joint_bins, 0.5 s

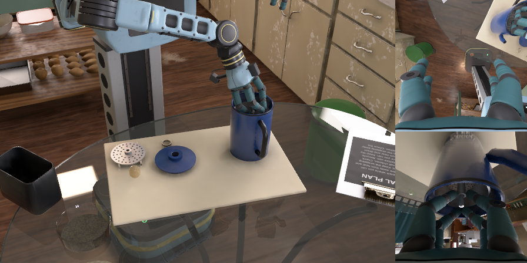R joints 113 11 -115 97 -95 52 152, 514 64 917, 42 24 -88, -48 88 0, 14, tips 19 -14 131, 19 16 132, -19 9 131, -19 -7 131. L joints 152 59 -121 103 -56 107 -49, 393 292 1133, 0 0 -100, 0 -100 0, 112, tips 19 66 131, 19 -66 131, -19 -66 131, -19 66 131. Torso joints 626. Camera 1269 -639 1614, -66 45 -60, 57 82 0

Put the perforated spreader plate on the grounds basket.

130 129 130 128 131 130 126 50 128 125 127 128 130 127 128 135 128 128 119 128 128 128 128 128 128 128 128 255 128 128 128 128 128 128 128 128 128 128 128 128 128
